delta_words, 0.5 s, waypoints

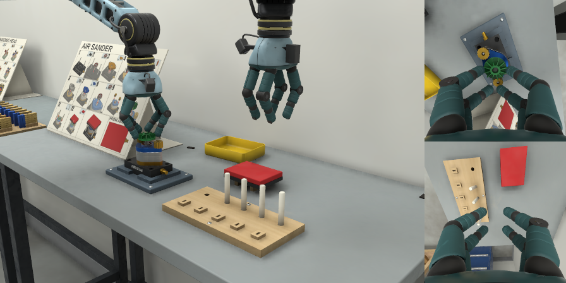R 107 190 805, -1 100 -1, 75 1 66, 26, tips 18 -21 131, 19 21 131, -19 21 131, -19 -21 131. L -153 272 978, 1 100 -2, -94 0 -34, 34, tips 19 25 131, 19 -25 131, -19 -10 127, -19 10 127. Base. Camera 1258, 0 29 96, 100 1 0

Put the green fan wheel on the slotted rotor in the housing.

R right 0 tipaway 0 open 1i500500500m500500500r500500500 L left 6 down 1 near 4 ccw 23 close 15t500490498i498516495m500501500r500500500 B500500500
